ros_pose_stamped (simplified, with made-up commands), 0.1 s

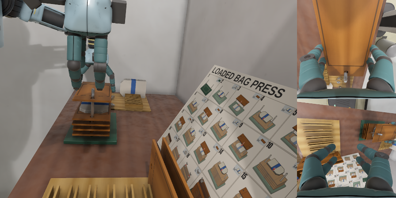R 449 -248 265, -4 37 -93, -10 92 38, 49, tips 19 -33 131, 19 33 131, -19 33 131, -19 -33 131. L 404 139 144, 1 0 -100, -100 -9 -1, 107, tips 19 61 131, 19 -61 131, -19 -62 131, -19 61 131. Base. Camera 517 -639 333, 10 96 -27, 99 -7 10
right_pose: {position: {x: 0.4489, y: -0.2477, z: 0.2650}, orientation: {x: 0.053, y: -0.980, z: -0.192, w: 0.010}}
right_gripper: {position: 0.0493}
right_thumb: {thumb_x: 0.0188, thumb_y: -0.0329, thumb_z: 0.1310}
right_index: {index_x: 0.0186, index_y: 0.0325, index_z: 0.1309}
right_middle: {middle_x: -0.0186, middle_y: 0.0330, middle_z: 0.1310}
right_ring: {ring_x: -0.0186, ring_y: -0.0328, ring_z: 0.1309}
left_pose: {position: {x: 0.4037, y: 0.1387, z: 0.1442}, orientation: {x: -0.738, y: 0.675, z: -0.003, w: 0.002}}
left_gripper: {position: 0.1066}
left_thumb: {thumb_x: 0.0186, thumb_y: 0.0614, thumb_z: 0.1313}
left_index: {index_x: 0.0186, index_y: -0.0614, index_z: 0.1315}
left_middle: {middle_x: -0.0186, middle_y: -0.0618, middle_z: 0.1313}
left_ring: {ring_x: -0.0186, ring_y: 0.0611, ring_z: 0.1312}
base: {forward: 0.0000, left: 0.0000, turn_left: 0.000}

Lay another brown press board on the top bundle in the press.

right_pose: {position: {x: 0.4490, y: -0.2477, z: 0.2650}, orientation: {x: 0.053, y: -0.980, z: -0.192, w: 0.010}}
right_gripper: {position: 0.0495}
right_thumb: {thumb_x: 0.0188, thumb_y: -0.0326, thumb_z: 0.1314}
right_index: {index_x: 0.0186, index_y: 0.0334, index_z: 0.1308}
right_middle: {middle_x: -0.0186, middle_y: 0.0334, middle_z: 0.1311}
right_ring: {ring_x: -0.0186, ring_y: -0.0339, ring_z: 0.1309}
left_pose: {position: {x: 0.4033, y: 0.1389, z: 0.1059}, orientation: {x: -0.738, y: 0.675, z: -0.005, w: 0.002}}
left_gripper: {position: 0.0917}
left_thumb: {thumb_x: 0.0185, thumb_y: 0.0469, thumb_z: 0.1344}
left_index: {index_x: 0.0186, index_y: -0.0387, index_z: 0.1354}
left_middle: {middle_x: -0.0186, middle_y: -0.0391, middle_z: 0.1354}
left_ring: {ring_x: -0.0186, ring_y: 0.0365, ring_z: 0.1347}
